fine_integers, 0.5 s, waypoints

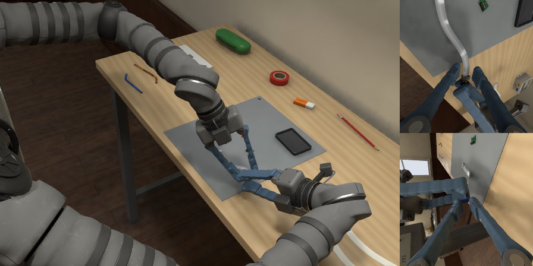R 541 -152 57, -28 86 -44, 34 -34 -88, 14. L 557 -117 57, 36 -32 -87, 83 -32 46, 27. Camera 110 -704 799, 36 66 -66, 89 -46 3
54098,-15173,5745,-19495,-5371,541,1392,55719,-11745,5652,22150,14488,1777,2654

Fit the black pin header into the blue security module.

54201,-14813,6473,-19492,-5371,553,823,56075,-11414,5870,20985,12230,-2629,2653
